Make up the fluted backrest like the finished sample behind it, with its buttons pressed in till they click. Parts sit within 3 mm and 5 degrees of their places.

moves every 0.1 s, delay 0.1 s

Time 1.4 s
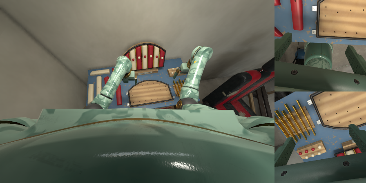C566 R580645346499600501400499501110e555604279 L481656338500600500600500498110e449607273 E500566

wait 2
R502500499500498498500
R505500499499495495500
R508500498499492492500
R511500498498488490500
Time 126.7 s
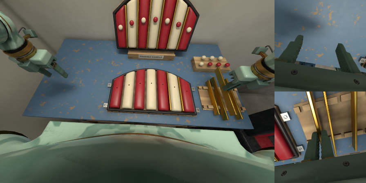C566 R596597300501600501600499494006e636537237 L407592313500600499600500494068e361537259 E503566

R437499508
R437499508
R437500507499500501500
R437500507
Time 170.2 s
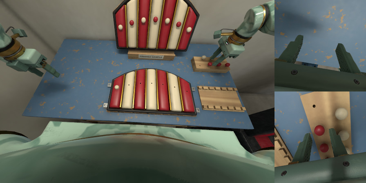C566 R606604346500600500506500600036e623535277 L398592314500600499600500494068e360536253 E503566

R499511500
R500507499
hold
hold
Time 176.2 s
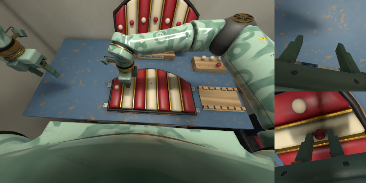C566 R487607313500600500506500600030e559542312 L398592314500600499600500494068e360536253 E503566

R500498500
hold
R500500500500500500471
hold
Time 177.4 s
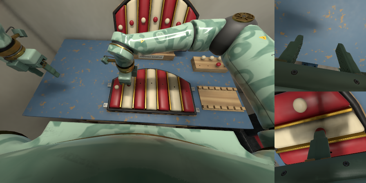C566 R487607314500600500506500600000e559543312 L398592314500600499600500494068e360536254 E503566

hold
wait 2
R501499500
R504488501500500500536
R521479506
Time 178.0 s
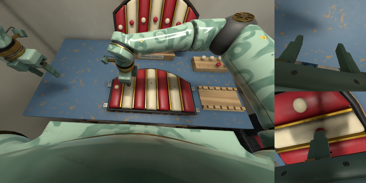C566 R487607314500600500506500600000e559542312 L398592314500600499600500494068e360536254 E503566

R540477512
R554485516e551489493
R560493519e555494488
R561498520e554495484
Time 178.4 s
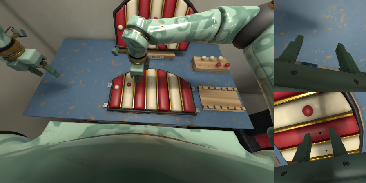C566 R498600317500600500506500600036e573536311 L398592314500600499600499494068e360536253 E503566

R561499520e550494481
R561500521e546494479
R561500522e542495477
R561499523
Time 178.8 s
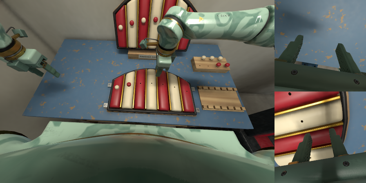C566 R527599326499600500506500600036e596535303 L398593314500600499600499494068e360536253 E503566

R561499523
R560500524
R559500525501500499500
R559500526
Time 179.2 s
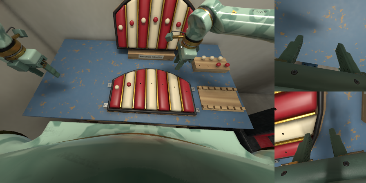C566 R553599336499600500506501600036e610533293 L398593314500600499600499494068e360536253 E503566

R558500527
R558500527
R557500528
R554502528
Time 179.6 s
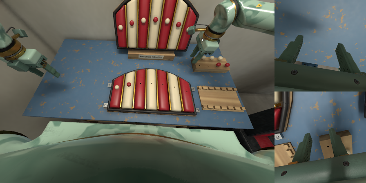C566 R575599346499600500506500600036e616532287 L398593314500600499600500494068e360536253 E503566

R549505526
R535510519
R520513511
R507509505
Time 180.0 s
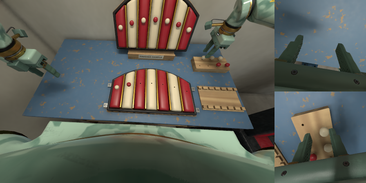C566 R598601358499600500506500600036e614534288 L398593314500600499600500494068e360536253 E503566

hold
hold
hold
R499505499500499499500
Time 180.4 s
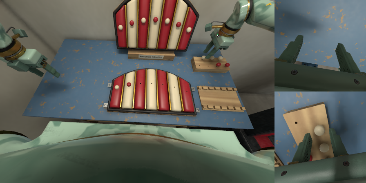C566 R600604359500600500506500600036e614535289 L398593314500600499600500494068e360536253 E503566

R499511498
R499513498
R499511499
R499507500
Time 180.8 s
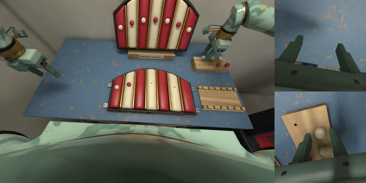C566 R600607359501600500505500600036e613537289 L398593314500600499600500494068e360536253 E503566

R500502500
hold
R500500499500500500496
hold
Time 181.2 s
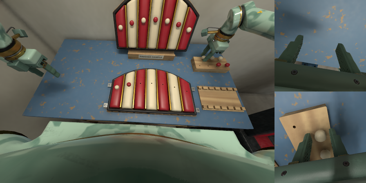C566 R600609359500600500505500600036e613538289 L398593314500600499600500494068e360536253 E503566

R500500500500500500468
R500499500
hold
hold
hold
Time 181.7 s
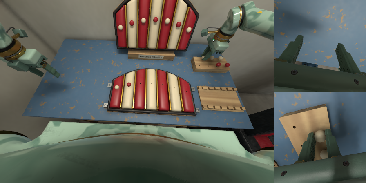C566 R600609359500600500505500600022e613538290 L398593314500600499600500494068e360536253 E503566

hold
R500489500
R500478499
R497468498
R491465496
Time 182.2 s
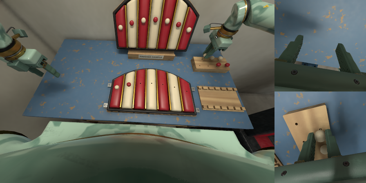C566 R600603359501600500505500600022e614536289 L398593314500600499600500494068e360536253 E503566

R474470489
R457479481
R446489476
R442496474
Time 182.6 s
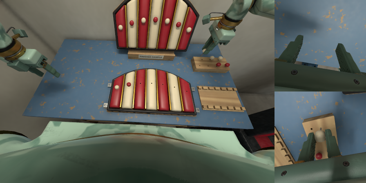C566 R587592353501600501505499600022e615529287 L398593314500600499600500494068e360536253 E503566

R441499473
R441500474
R441500474
R440500474
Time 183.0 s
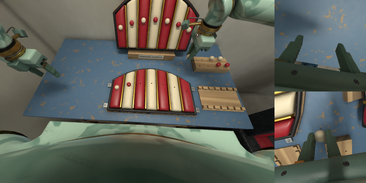C566 R565592344501600501505499600022e612529290 L398593314500600499600500494068e360536253 E503566

R440500473
R441501473
R441500474
R441500474500500502500
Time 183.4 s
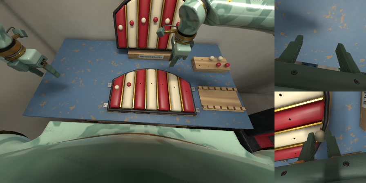C566 R541592333502600500505499600022e603529298 L398593314500600499600500494068e360536253 E503566

R441500473
R443501474
R446505475
R451510478
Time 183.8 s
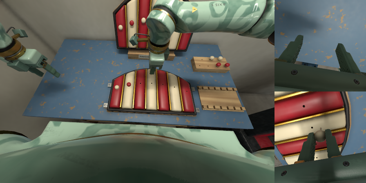C566 R513593321501600501505499600022e586531307 L398593314500600499600500494068e360536253 E503566

R468516485
R485518493
R497512498
R500504500
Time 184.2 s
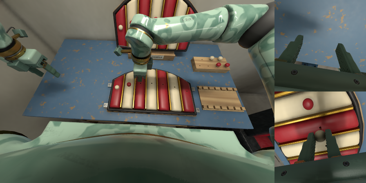C566 R501599316500600500505500600022e573536311 L398593314500600499600500494068e360536253 E503566

hold
hold
R501501499
R503502498499501500500
R504503498
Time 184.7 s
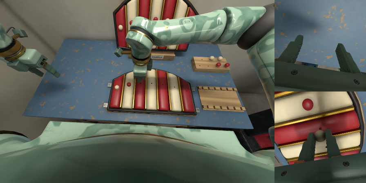C566 R501600316500600501505499600022e573537311 L398593314500600499600500494068e360536253 E503566

R503503499
R501504499
R500505499
R500504499
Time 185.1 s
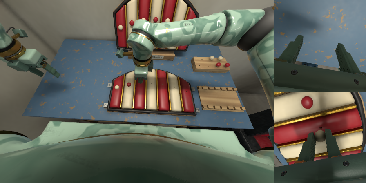C566 R502602315500600500506500600022e574538310 L398593314500600499600500494068e360536253 E503566

R500502500
hold
hold
R500501499
R500508499
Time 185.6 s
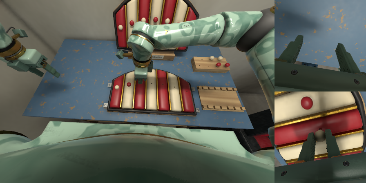C566 R502602315500600500506500600022e574538310 L398593314500600499600500494068e360536253 E503566

R501514500
R501517501
R500515500501500500510
R500510499501500500508
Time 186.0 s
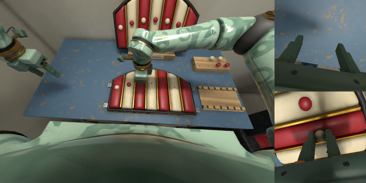C566 R502607315500600500506500600022e574541310 L398593314500600499600500494068e360536253 E503566

R500503500
R500500500500500500500
R500498500
R501492500
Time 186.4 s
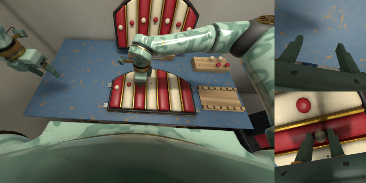C566 R502610315500600500506500600030e573543310 L398593314500600499600500494068e360536253 E503566

R501486499
R501489499
R500495499
hold
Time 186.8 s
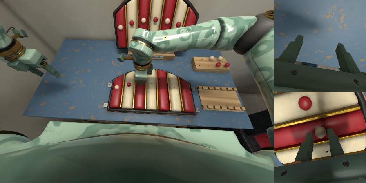C566 R503606315500600500506500600030e574540310 L398593314500600499600500494068e360536253 E503566

R500499500
R500499500500500500471
hold
hold
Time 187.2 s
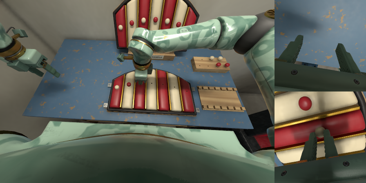C566 R503606316500600500506500600000e574540310 L398593314500600499600500494068e360536253 E503566

hold
R500501499
R500505499
R501510499
R501510500
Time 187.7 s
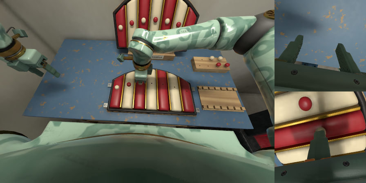C566 R502607315500600500506500600000e574541310 L398593314500600499600500494068e360536253 E503566

R501512500
hold
hold
hold
R501500500
